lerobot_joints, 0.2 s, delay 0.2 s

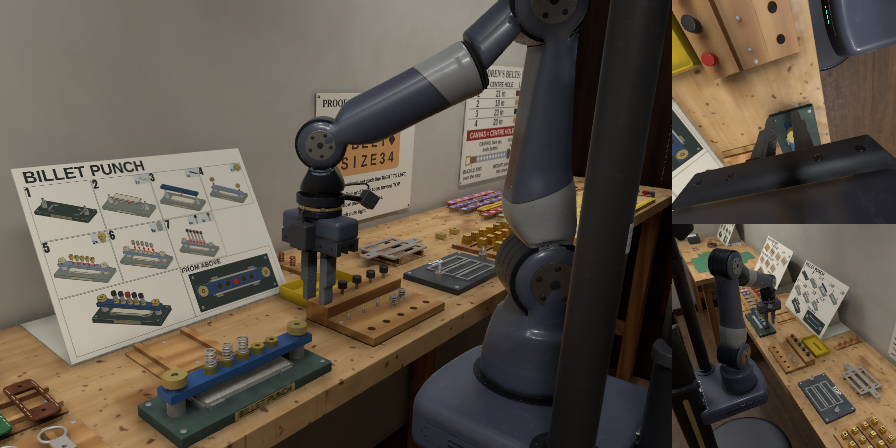R joints -41 12 107 1 61 -50, 306 214 98, 0 1 -100, -100 -1 0, 23. Torso joints 451. Base. Camera -239 779 413, 65 -72 -26, -74 -68 3
{"j1.pos": -40.5, "j2.pos": 11.5, "j3.pos": 107.1, "j4.pos": 0.8, "j5.pos": 61.0, "j6.pos": -50.4, "grip.pos": 20, "t1.pos": 451.4, "forward.pos": 0.0, "left.pos": 0.0, "turn_left.pos": 0.0}

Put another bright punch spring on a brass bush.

{"j1.pos": -24.6, "j2.pos": 5.5, "j3.pos": 116.1, "j4.pos": 0.4, "j5.pos": 58.4, "j6.pos": -66.2, "grip.pos": 20, "t1.pos": 451.4, "forward.pos": 0.0, "left.pos": -0.1, "turn_left.pos": 0.0}
